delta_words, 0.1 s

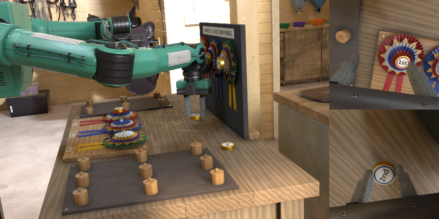R 78 354 1302, 0 100 -1, 93 0 -37, 38. L -173 246 1500, 0 100 0, 16 0 -99, 80. Base. Camera 1281, -2 24 97, 100 8 0

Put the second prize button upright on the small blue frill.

R left 5 up 22 cw 6 close 9 L right 0 B500500500
